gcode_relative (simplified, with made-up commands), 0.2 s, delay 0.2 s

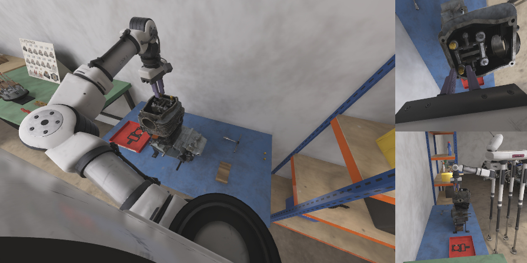R 653 368 455, 0 0 -100, -100 5 0, 24. Base. Head 21 50. Camera 242 28 792, 60 23 -77, 36 -93 0

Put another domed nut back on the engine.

G91 G1 X2.0 Y-24.2 Z18.9 A0.2 B0.1 C1.7 S24.0
